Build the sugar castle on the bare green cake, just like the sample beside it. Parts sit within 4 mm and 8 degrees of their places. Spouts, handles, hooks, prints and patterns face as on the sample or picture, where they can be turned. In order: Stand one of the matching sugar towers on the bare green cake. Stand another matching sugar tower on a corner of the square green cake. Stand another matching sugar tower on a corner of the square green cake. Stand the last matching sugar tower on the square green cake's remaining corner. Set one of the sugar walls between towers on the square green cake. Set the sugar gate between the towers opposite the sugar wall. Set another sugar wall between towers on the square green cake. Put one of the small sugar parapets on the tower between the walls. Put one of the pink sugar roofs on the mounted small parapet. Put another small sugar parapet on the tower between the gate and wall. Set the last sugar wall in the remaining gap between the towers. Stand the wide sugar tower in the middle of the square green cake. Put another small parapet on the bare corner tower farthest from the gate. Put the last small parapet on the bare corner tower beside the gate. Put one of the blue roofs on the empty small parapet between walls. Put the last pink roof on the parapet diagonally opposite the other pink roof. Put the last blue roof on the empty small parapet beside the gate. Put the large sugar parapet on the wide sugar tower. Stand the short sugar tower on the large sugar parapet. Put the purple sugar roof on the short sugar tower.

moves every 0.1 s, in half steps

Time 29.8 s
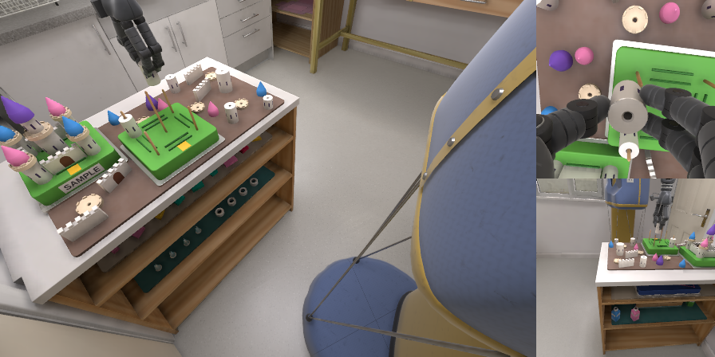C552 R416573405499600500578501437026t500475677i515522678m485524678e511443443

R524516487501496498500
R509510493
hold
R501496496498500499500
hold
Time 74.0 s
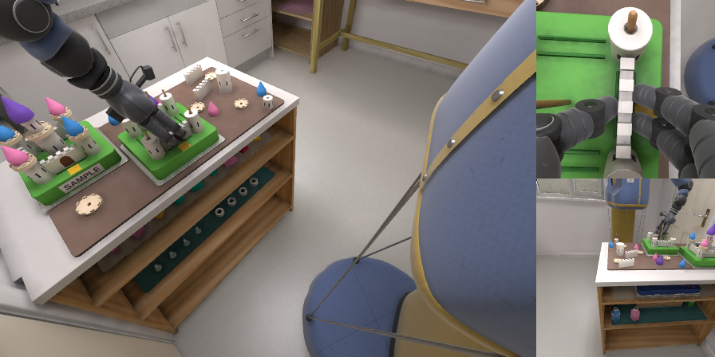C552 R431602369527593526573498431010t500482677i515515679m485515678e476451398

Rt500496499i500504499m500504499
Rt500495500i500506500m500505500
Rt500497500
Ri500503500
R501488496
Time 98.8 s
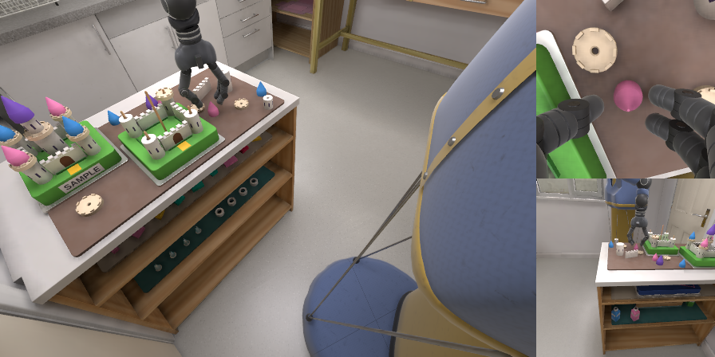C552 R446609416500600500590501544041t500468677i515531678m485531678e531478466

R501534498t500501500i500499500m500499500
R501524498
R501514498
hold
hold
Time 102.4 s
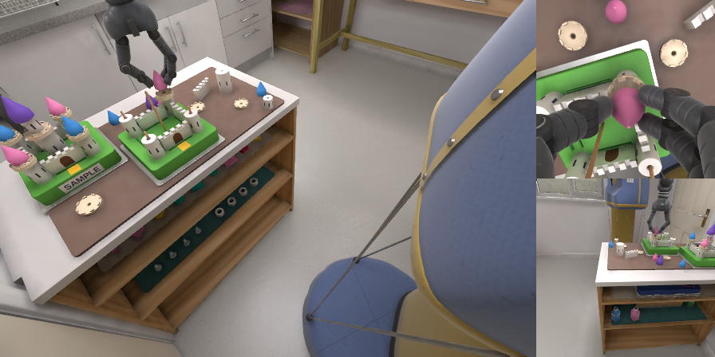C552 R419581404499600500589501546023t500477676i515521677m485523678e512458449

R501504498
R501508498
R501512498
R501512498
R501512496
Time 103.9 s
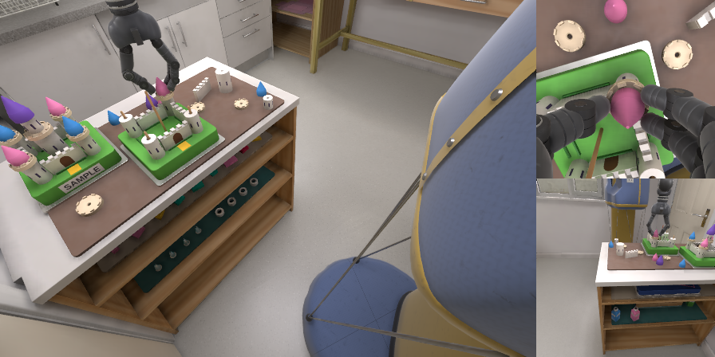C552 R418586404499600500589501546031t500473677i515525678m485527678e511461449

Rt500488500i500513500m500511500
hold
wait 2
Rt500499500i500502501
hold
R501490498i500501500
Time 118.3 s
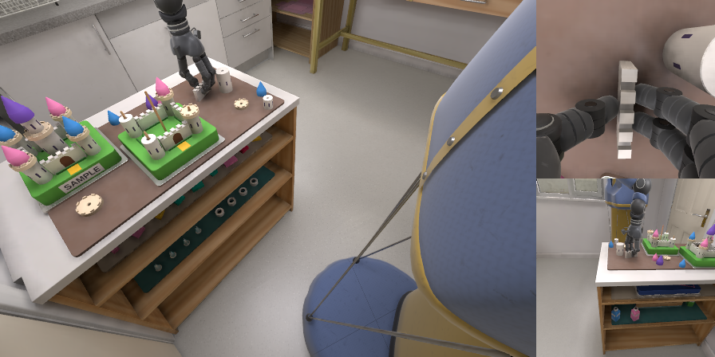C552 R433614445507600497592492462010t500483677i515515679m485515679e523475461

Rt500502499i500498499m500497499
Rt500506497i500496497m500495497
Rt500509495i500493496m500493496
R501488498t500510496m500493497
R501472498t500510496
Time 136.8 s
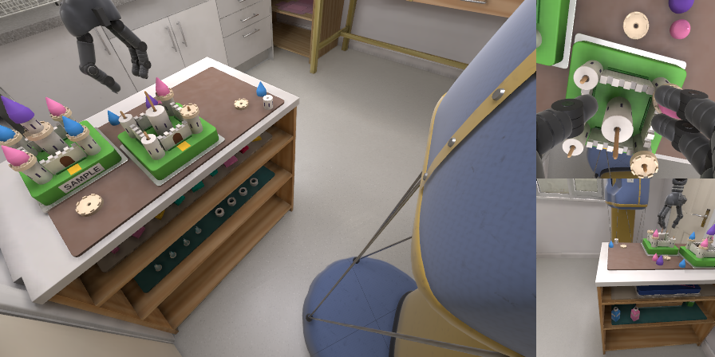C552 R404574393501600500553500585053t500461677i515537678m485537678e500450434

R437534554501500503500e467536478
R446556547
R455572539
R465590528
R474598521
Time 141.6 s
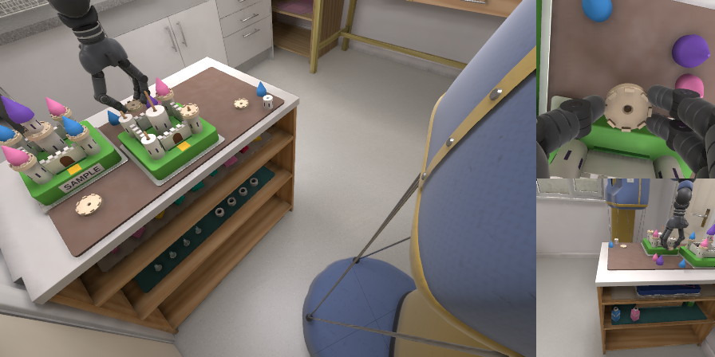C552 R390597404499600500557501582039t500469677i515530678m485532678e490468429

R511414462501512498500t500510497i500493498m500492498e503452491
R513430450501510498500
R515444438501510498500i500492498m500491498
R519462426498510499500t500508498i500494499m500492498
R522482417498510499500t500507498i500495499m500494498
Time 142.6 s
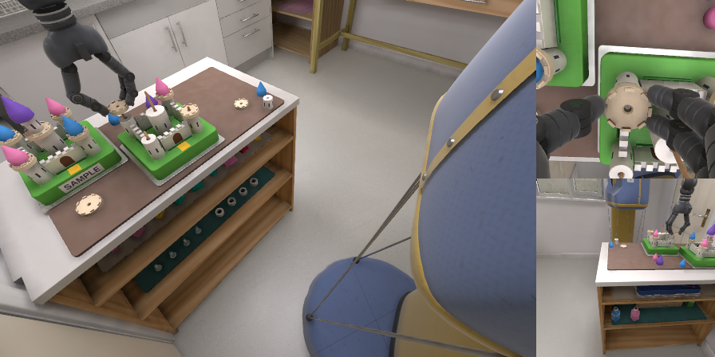C552 R397583380500600500568500573039t500469677i515530678m485532678e490460426

hold
R501496496
hold
hold
R499498496
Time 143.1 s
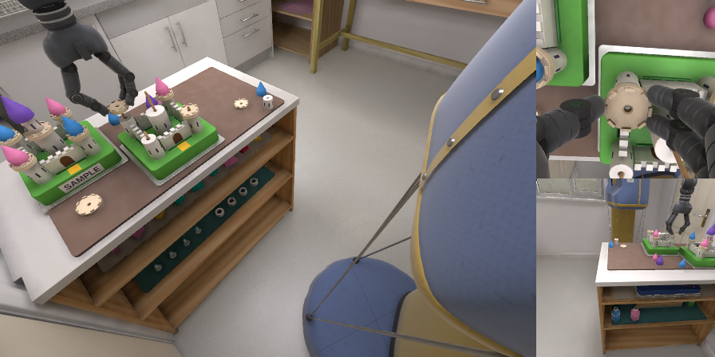C552 R397583380500600500568500573039t500469677i515530678m485532678e490460426

hold
hold
R501496496
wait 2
R501502498501500498500
R500506500499500496500
R501510498
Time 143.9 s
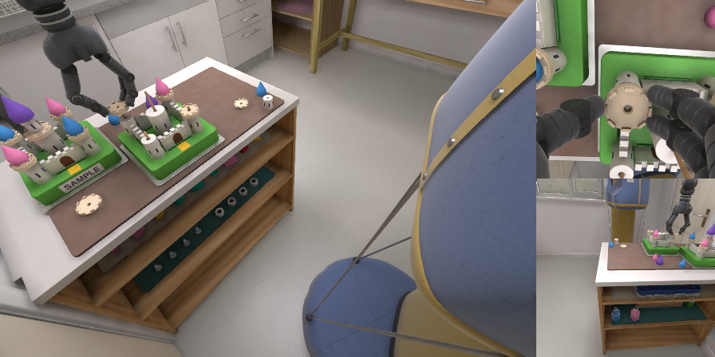C552 R397584380501600500568499573039t500469677i515530678m485532678e489460425

R501512498
R501518498
R501522498
R501520496
R501514496
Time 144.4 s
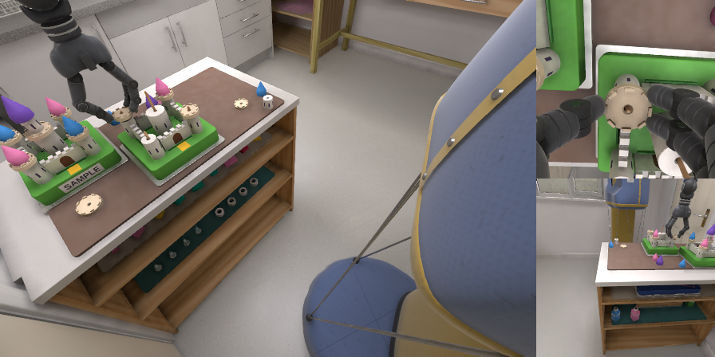C552 R397589380502600500568499573039t500469677i515530678m485532678e488464425

R501506496
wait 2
R501498498t500505499i500496499m500495499
Rt500502500i500499500m500498500
Rt500499500i500501500m500501500
Rt500498500i500502500m500502500
Rt500497500i500503500m500504500
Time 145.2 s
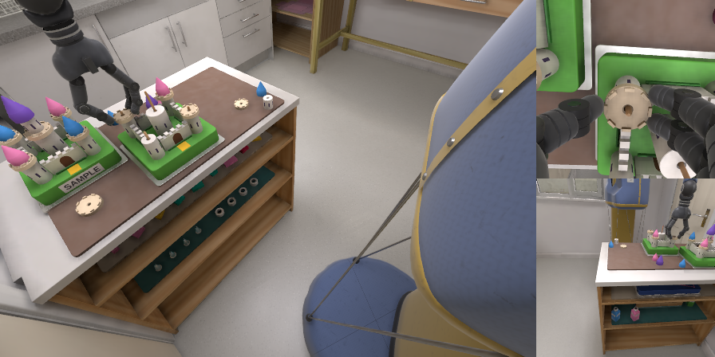C552 R397590380502600500568499573043t500467677i515531678m485534678e488464425

Rt500496500i500504500m500505500
Rt500494500i500506500
Rm500502500
hold
Ri500501500
R501494496
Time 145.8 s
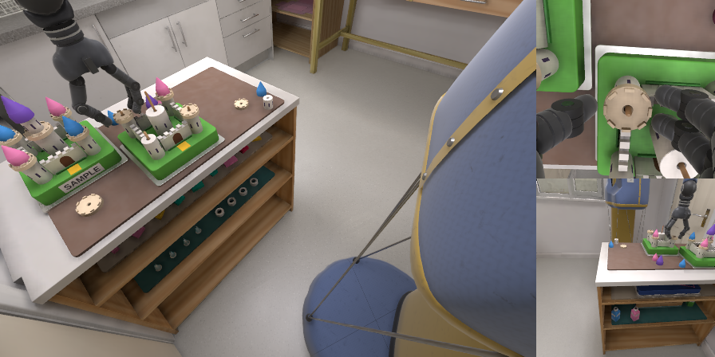C552 R397590380502600500568499573054t500461677i515538678m485538678e488464425

R501482496
R503462499
R513434505
R527416514
R552420528e548450540
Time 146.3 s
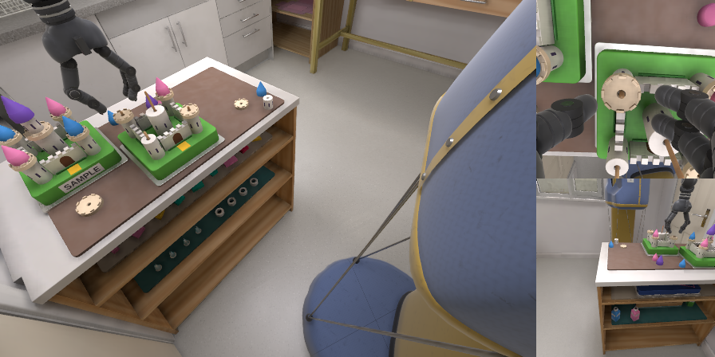C552 R399579381501600500568499573054t500461677i515538678m485538678e492457428

R575438541500500500500e564458558
R591462550e575472570
R596478554e579484572
R599492557e580494570
R597494557e582498569
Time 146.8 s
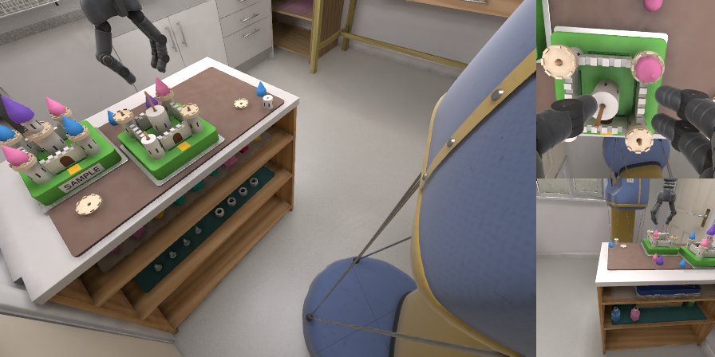C552 R421569395500600500568500573054t500461677i515538678m485538678e512449446

R597498555e583500565
R597500555500498500500e588502562
R598506553e591508561
R597514555e589514556
R592530553e582524552
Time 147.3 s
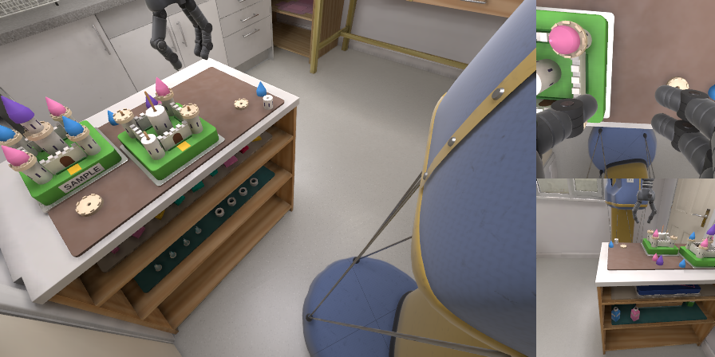C552 R446571411499600500567501574054t500461677i515538678m485538678e536449462

R587544549e577532548
R579562542e566542542
R568578536500500500500e553550535
R552590528e535556527
R540596520e519556519
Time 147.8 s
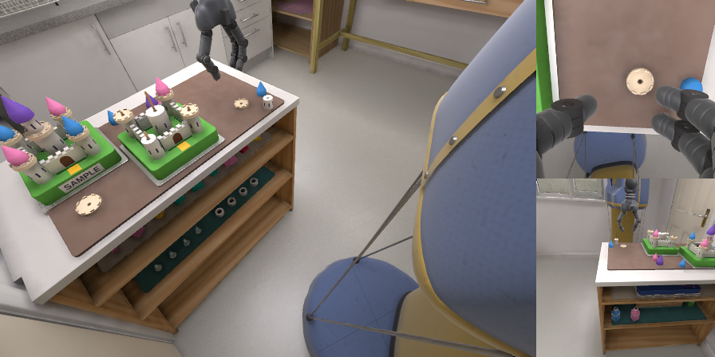C552 R465589422499600499567501574054t500461677i515538678m485538678e551459472

R528602512
R517598506
R509576503
R504548499
R501520498
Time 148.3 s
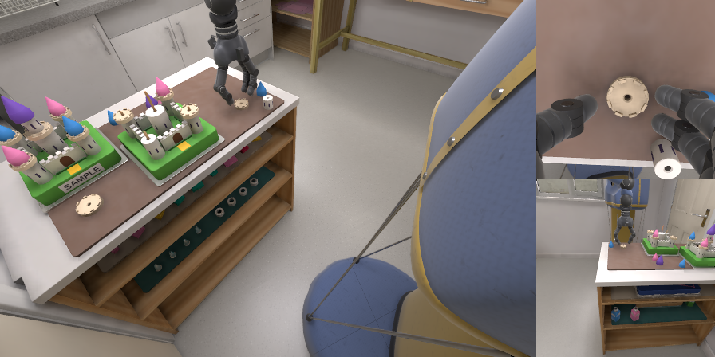C552 R469611425500600499567501574054t500461677i515538678m485538678e551472474

R501504496
hold
hold
hold
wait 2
R500496500
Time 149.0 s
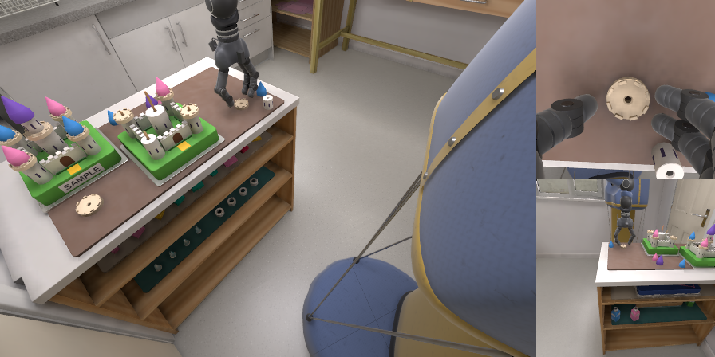C552 R469612425499600499567501574054t500461677i515538678m485538678e551473474

hold
hold
hold
R501502496
R501510496
R501516498
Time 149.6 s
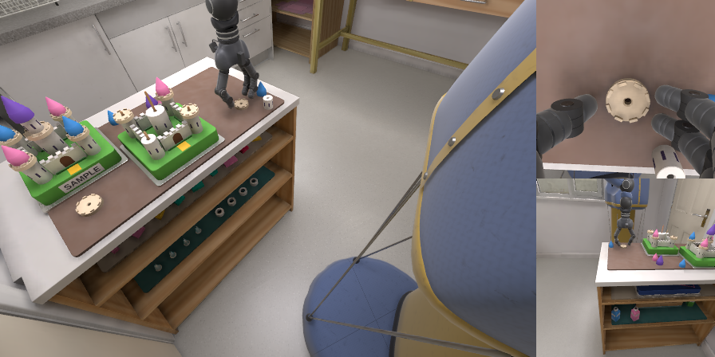C552 R469613425499600499567501574054t500461677i515538678m485538678e550474474

R501520498e504528506
R501516498e508534507
R503512497e510532508
Re507520505
hold
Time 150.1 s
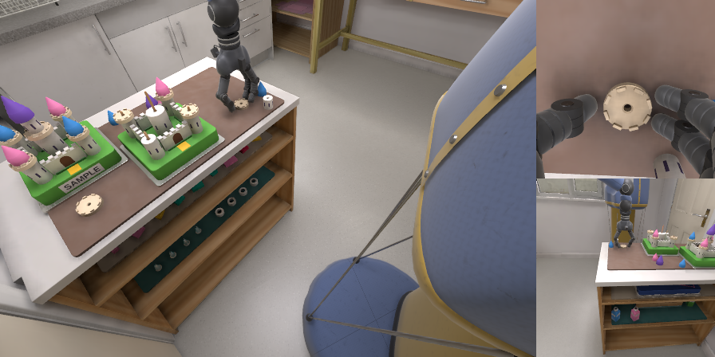C552 R469617425499600500567501574054t500461677i515537678m485537678e551479475

hold
R501498498
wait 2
Rt500506500i500495500m500494500
hold
Rt500506500i500495500
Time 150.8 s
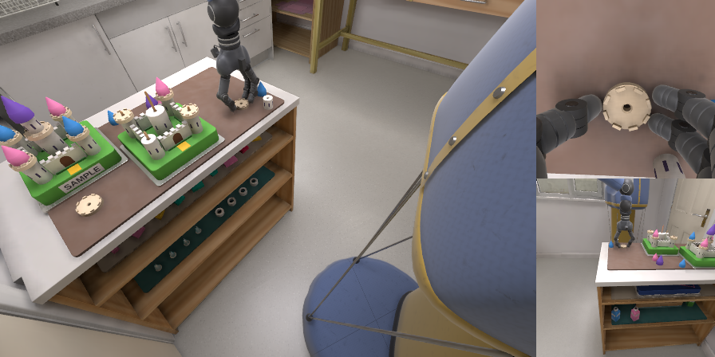C552 R469617425500600500567501574046t500466677i515535678m485533678e551480475

Rt500506500i500494500m500494500
Rt500506500m500494500
Rt500501500i500494500m500499500
Rt500503499i500498499m500497499
Rt500507498i500496499m500494498
Rt500511497i500494498m500492498
Rt500512497i500492498m500491498
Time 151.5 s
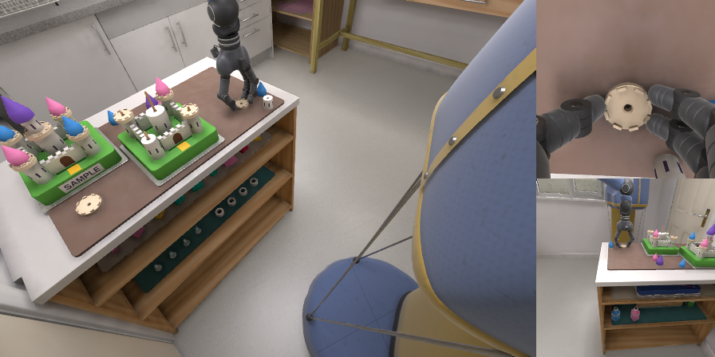C552 R469617425499600500567501574039t500470677i515530678m485531678e551480475

R501490498
R501476498
R499450496
R496422492502504501500
R491404484500506500500e504452495
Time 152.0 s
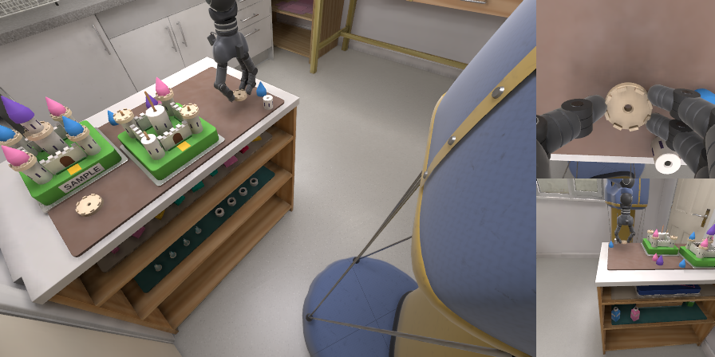C552 R468605424499600500569501573038t500470677i515530678m485531678e553475476

R483398471500510500500e496450492
R470404458500512500500e474454483
R461418446501512498500e457458477
R452432437501512498500
R445446426501512498500
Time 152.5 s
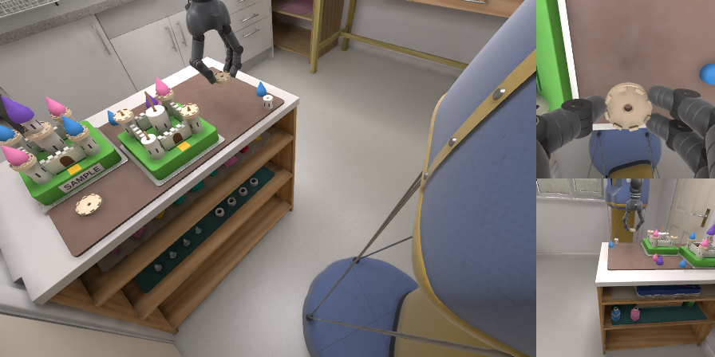C552 R459584412499600500576501565038t500470677i515530678m485531678e546463471

R441460418500512500500
R439474413498512499500e416468450
R438484411500512500500e411456440
R436488410500512500500e412472438
R436494410500512500500e418498444
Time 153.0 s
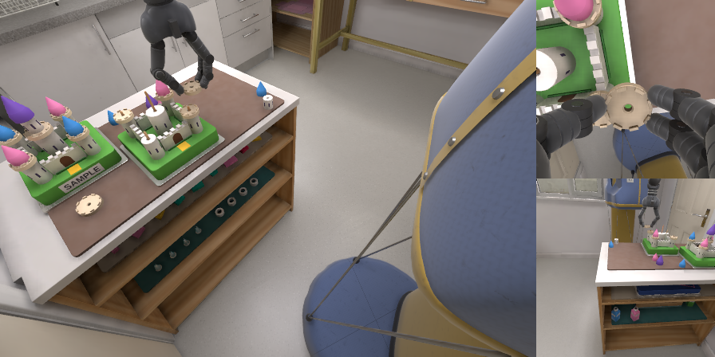C552 R443579389500600500583500556038t500470677i515530678m485531678e523454456

R435498412499512502500e422510445
R437500413499512502500e423512442
R437498413499512502500e426510438
R436498415500512500500
R440504416500510500500
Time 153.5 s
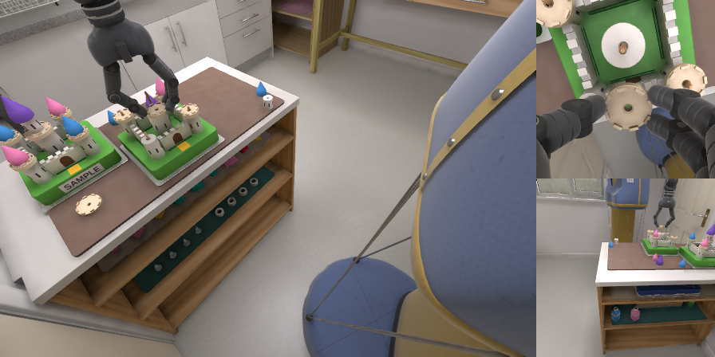C552 R426580367500600500588500547038t500470677i515530678m485531678e502456439

R451510428
R468514453
R485514476
hold
hold
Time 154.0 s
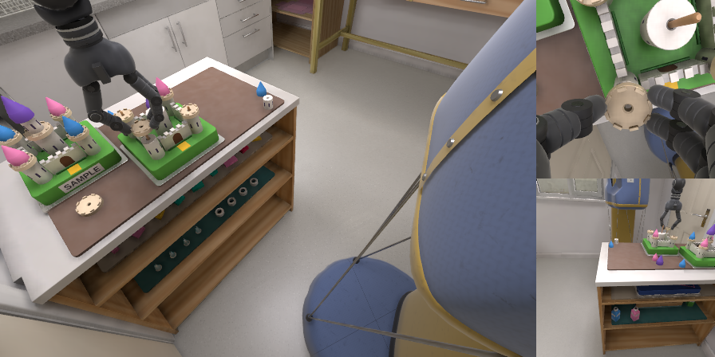C552 R420583359500600500589500546038t500470677i515530678m485531678e493459430

hold
hold
R499502497501500503500
R499506497501500504500
R501510498
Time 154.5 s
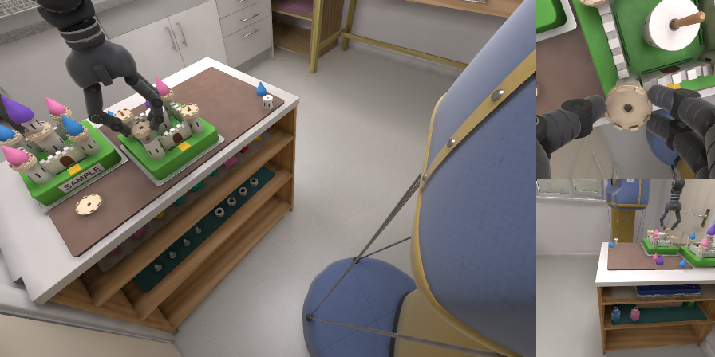C552 R420584358498600500589502546038t500470677i515530678m485531678e494460431

R503512499
R501518496
R501522496
R501520496500498500500
R501514498
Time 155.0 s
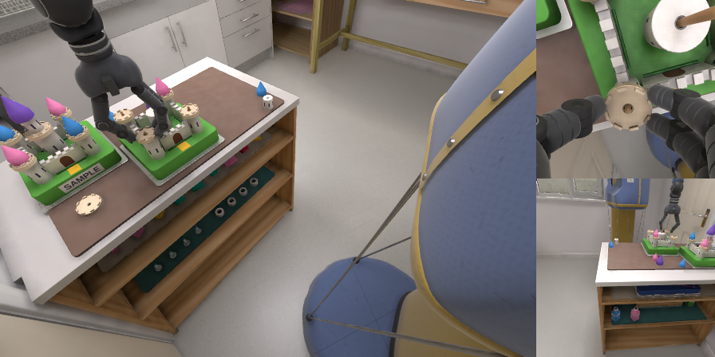C552 R420589358498600500588502547038t500470677i515530678m485531678e493463431

R501506498
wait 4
Rt500505498i500496499m500495499
Rt500499500i500499500m500499500
Rt500499500i500502500m500502500
Rt500498500i500503500m500503500
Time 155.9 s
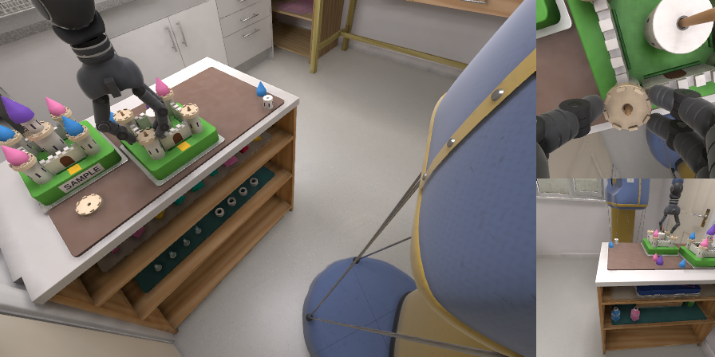C552 R420590358498600499588502547042t500468677i515532678m485533678e493464431

Rt500497500i500504500m500504500
Rt500493500i500505500m500505500
Rt500495500i500503500m500503500
Rm500501500
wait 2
R501490496
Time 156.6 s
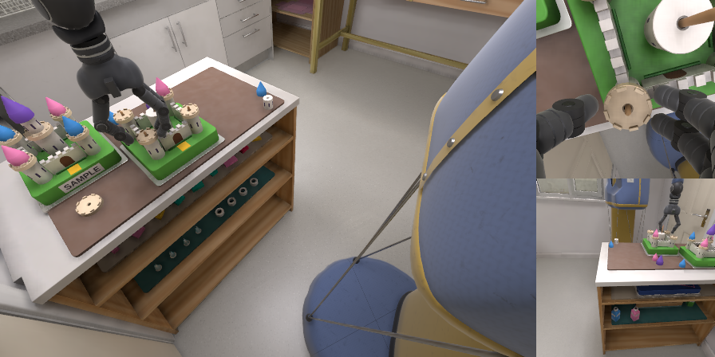C552 R420590358498600499588502547052t500462677i515536678m485537678e493464431

R501474496
R495450502
R488426511500502500500e513454500
R472420526
R451428544
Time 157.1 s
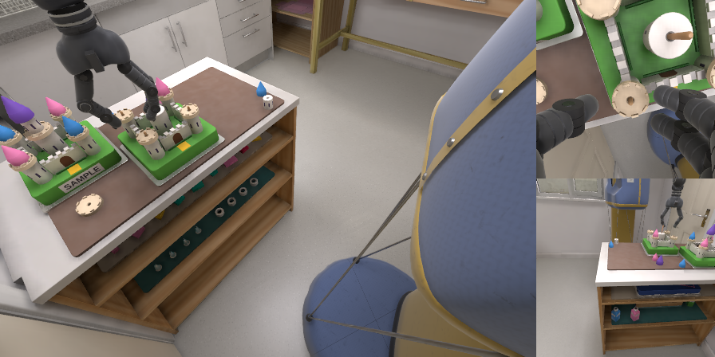C552 R417577361497600499589503546052t500462677i515536678m485537678e495455431

R433450559501502498500
R423468569
R420482572500502500500
R419490574502504501500
R421496574
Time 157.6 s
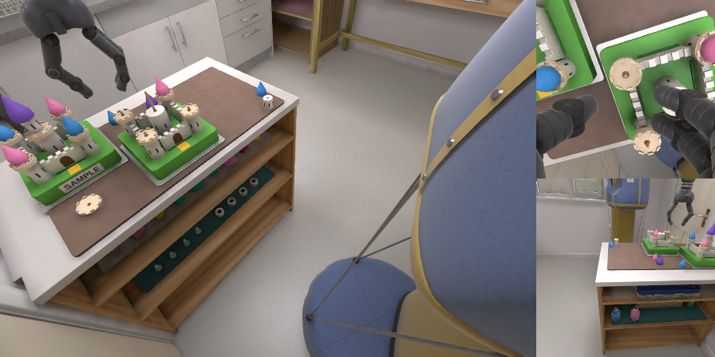C552 R397569379499600499590501544052t500462677i515536678m485537678e493453427

R420500572502502501500e467514461
R420508572
R420518572501502503500
R425532569
R428544566503504503500
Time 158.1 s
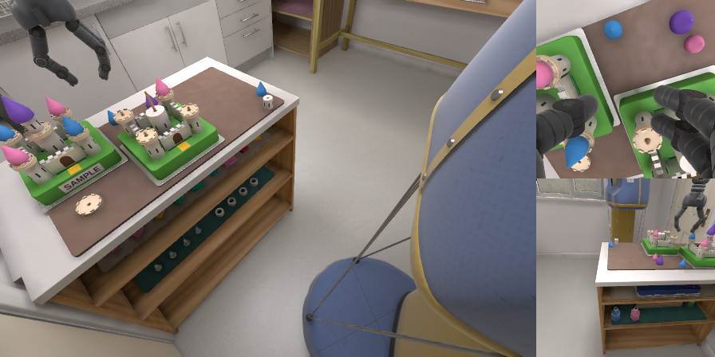C552 R376573399500600498590501543052t500462677i515536678m485537678e483459416

R439562555
R449576544504502501500
R461590533504502501500
R474598521
R488588511
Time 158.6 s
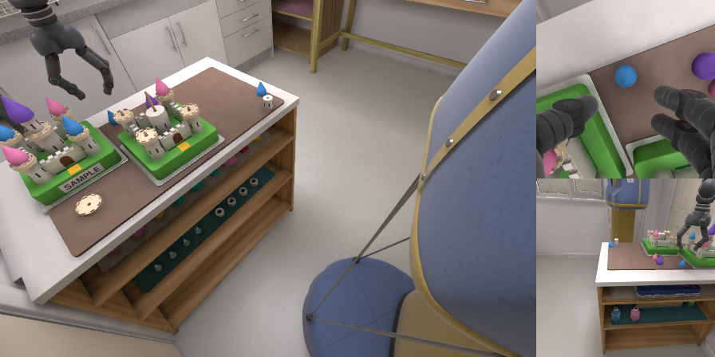C552 R363593410500600499591501541052t500462677i515536678m485537678e472480401

R497564503
R501536498
R503514497
hold
R503498497500502500500
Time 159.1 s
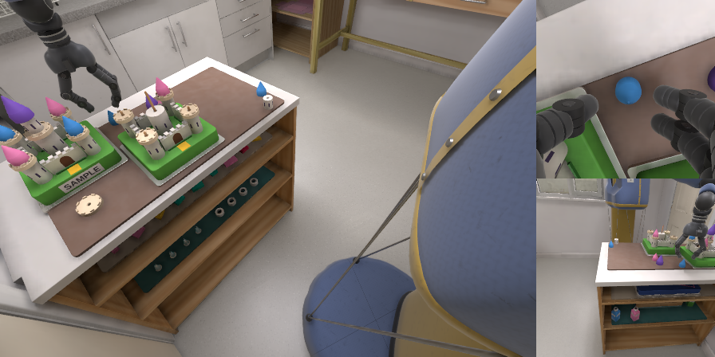C552 R362603411499600500591501541052t500462677i515536678m485537678e471486399

hold
hold
hold
hold
hold
R510498497
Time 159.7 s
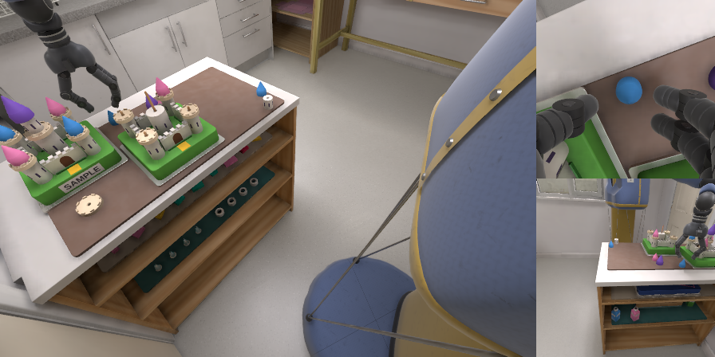C552 R362603411499600500592501540052t500462677i515536678m485537678e471487399

hold
hold
hold
R504504495t500506500i500495500m500494500
R503514497
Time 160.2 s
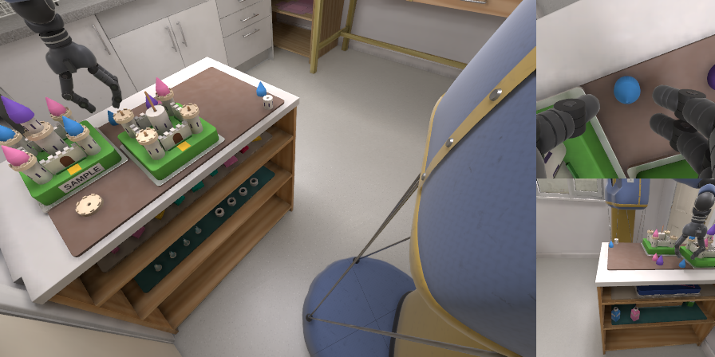C552 R363604411499600500592501540047t500465677i515534678m485534678e471486400

R503530497t500505500i500495500m500494500
R503542497t500504499i500497499m500497499
R503542499t500501500i500499500m500499500
R504536499
R503522499
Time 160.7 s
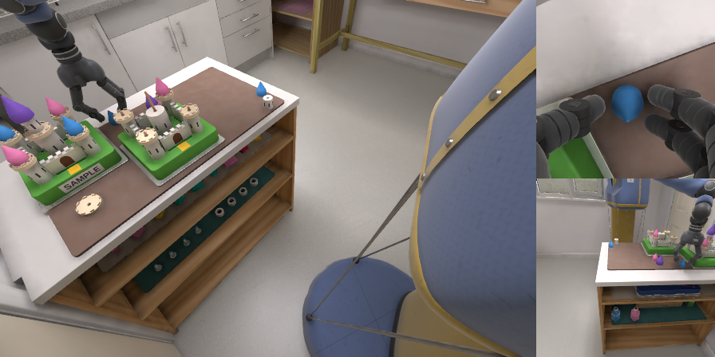C552 R363614411499600500592501540040t500468677i515531678m485531678e470494397

R506514496
R504506495
hold
hold
hold
Rt500505500i500496500m500495500
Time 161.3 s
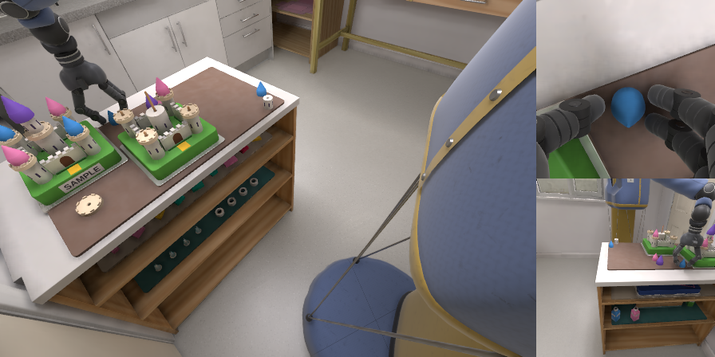C552 R363616411499600500592501540039t500468677i515530678m485530678e470496396

Rt500506500i500495500
Rt500506500i500495500m500494500
Rt500506500i500495500m500494500
Rt500506500i500495500m500494500
Rt500501500i500495500m500499500
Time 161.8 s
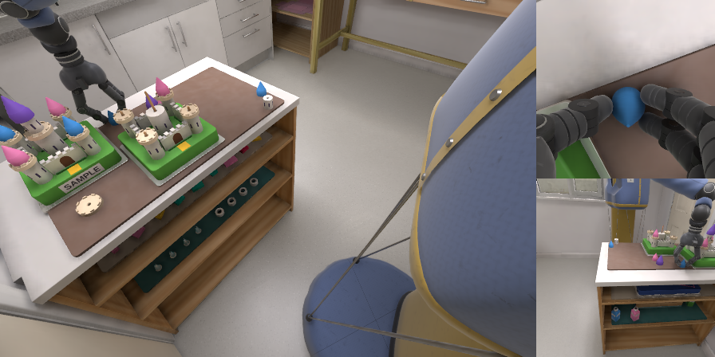C552 R363615411499600500592501540025t500476677i515523678m485524679e470496396

Rt500500499i500495500
R505498498i500495500
Rt500507498i500498499m500495498
Rt500511497i500497498m500493498
R505496498
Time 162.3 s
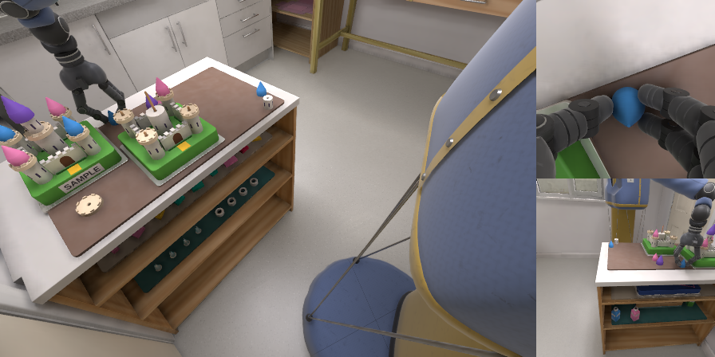C552 R363616411499600500592501540022t500477677i515521678m485524678e470496396

R505482498i500495498m500493498
R505464498
R508434494500498500500
R513412492m500492498
R520398486500498500500i500494498
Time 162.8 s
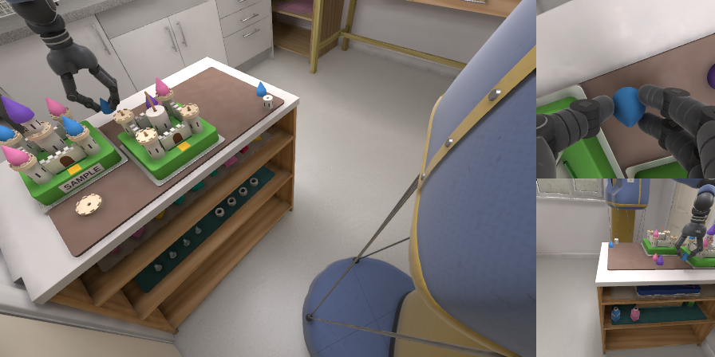C552 R364601410499600500591501541022t500478677i515521678m485524678e472485402

R527402476t500509497m500491497
R540412465499498497500t500510497i500493498m500490497
R549424458499496497500
R559440446
R566452436
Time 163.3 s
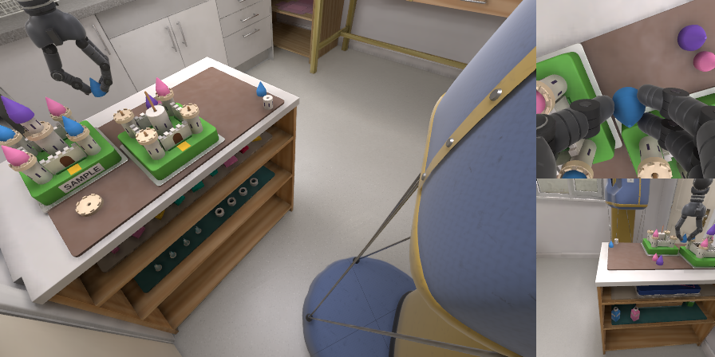C552 R376582400499600500590501543021t500478677i515520678m485523678e481466415

R575468431499498497500
R578480427499496497500e532474536
R579496426499496497500
R573504430
R554514449
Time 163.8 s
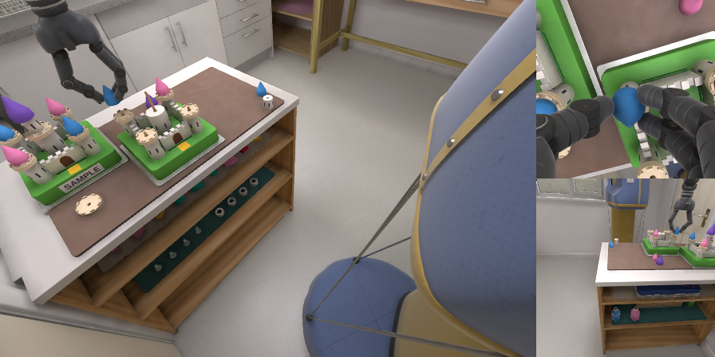C552 R395579383499600500589501545021t500478677i515520678m485523678e490459426

R532520469
R513516486
hold
R501496496500498500500
hold
